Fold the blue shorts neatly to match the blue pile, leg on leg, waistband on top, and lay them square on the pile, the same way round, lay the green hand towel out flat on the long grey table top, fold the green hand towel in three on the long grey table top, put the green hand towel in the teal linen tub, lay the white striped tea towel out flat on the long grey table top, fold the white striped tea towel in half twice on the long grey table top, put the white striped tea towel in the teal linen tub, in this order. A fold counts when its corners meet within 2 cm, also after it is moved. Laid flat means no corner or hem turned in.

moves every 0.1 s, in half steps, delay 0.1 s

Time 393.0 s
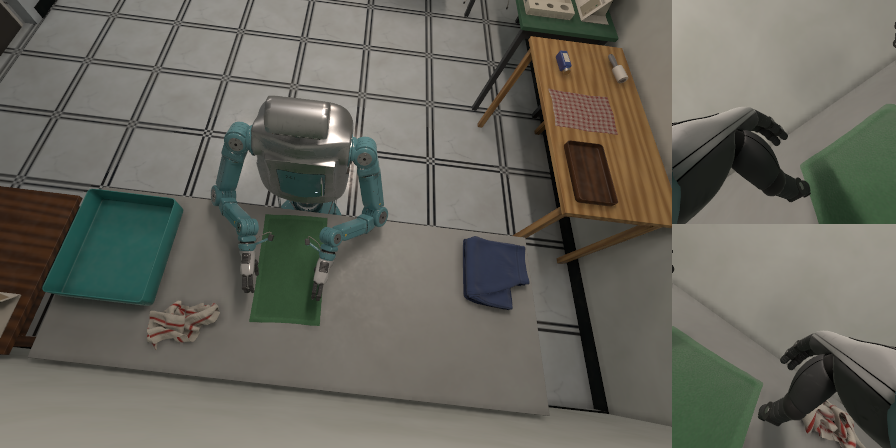C567 R438816321509590457488458410069t515505624i521589625m504589625e396816415 L499816315482590459506542591070t515496624i521411626m504411625e563815396

B457497501
B448495501
B442495501
B438495501
B437495501
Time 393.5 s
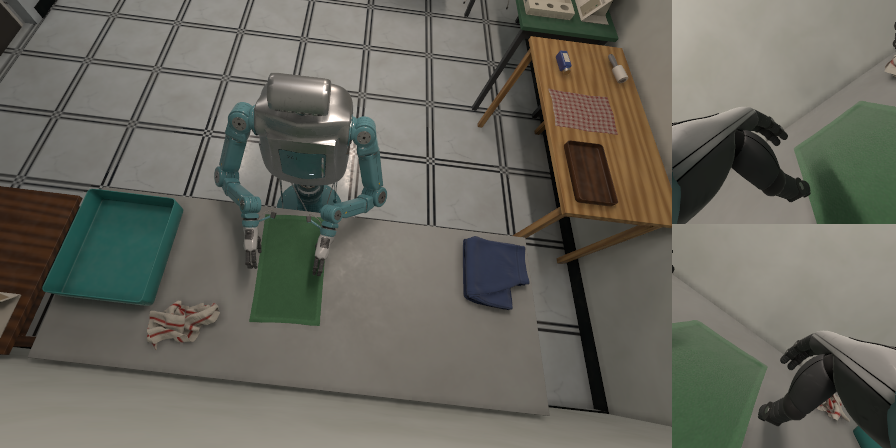C567 R439816344509590457488458410069t515505624i521589625m504589625e397816439 L500816338482590459506542590070t515496624i521411626m504411625e564815419

B439495500
B444495500
B451496501
B461497501
B472498500
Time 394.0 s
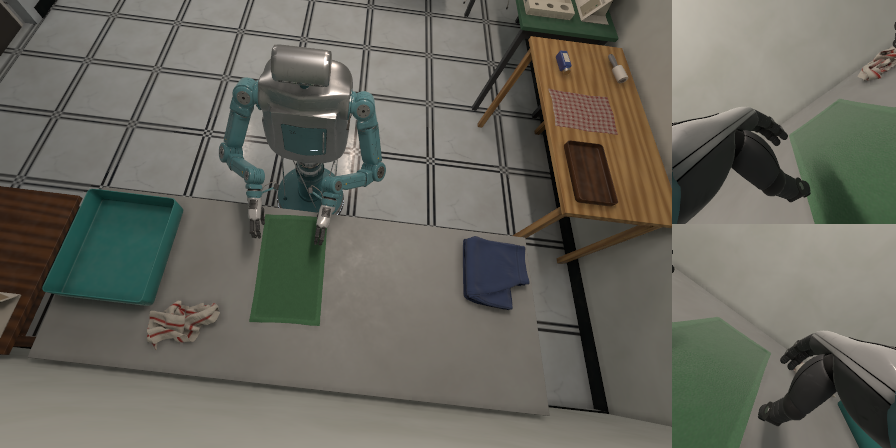C567 R440816379509590456488458410069t515505624i521589625m504589625e397816470 L501816373483589459505543590070t515496624i521411626m504411625e564815452

B485499500
hold
hold
hold
hold
